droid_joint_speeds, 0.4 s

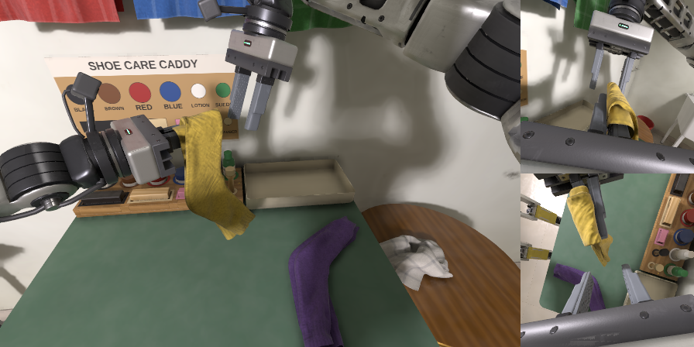R joints 107 14 -87 54 -62 99 -71, 519 -40 1096, -15 29 -94, 89 46 0, 44. L joints 80 53 -85 116 -135 -1 -140, 488 19 1095, 46 -89 0, -89 -46 3, 4. Torso joints 376. Base. Head -8 36. Camera 127 -12 1265, 80 -11 -59, -14 -99 0

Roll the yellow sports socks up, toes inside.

[0.10, -0.09, -0.10, 0.10, -0.15, 0.03, 0.10, 0.60, 0.00, 0.00, 0.00, 0.00, 0.00, 0.00, 0.00, 0.96, 0.000, 0.000, 0.000, 0.000, 0.00, 0.00]
